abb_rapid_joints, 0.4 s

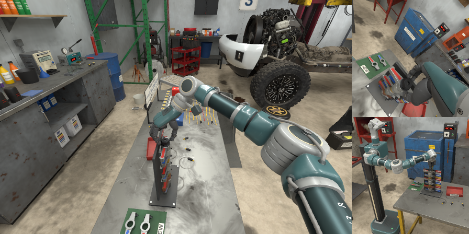R joints 88 19 -79 62 115 -80 -62, 603 40 1104, 2 -1 -100, -24 97 -1, 37, tips 15 21 124, 24 73 125, 6 72 125, -10 43 58, -22 41 51. Torso joints 765. Base. Camera 145 -2 1506, 84 0 -55, 0 -100 0
MoveAbsJ [88.1,18.8,-78.8,62.3,114.6,-79.8,-61.6], vmax, fine, tool0;
g_MoveTo 36.5;
Set_thumb [15.3,21.3,123.9];
Set_index [23.7,73.2,125.4];
Set_middle [5.8,72.5,125.5];
Set_ring [-9.8,43.0,57.5];
Set_little [-21.9,41.3,51.2];
Set_torso [764.6];
Set_base [0.0,0.0,0.0];

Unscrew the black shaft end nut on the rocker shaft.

MoveAbsJ [94.8,29.0,-90.6,86.4,95.0,-54.9,-2.3], vmax, fine, tool0;
g_MoveTo 40.9;
Set_thumb [15.1,19.1,123.9];
Set_index [23.9,75.2,125.7];
Set_middle [5.8,74.7,125.5];
Set_ring [-9.8,40.5,65.8];
Set_little [-21.7,39.7,58.2];
Set_torso [763.5];
Set_base [-0.1,-0.1,0.0];
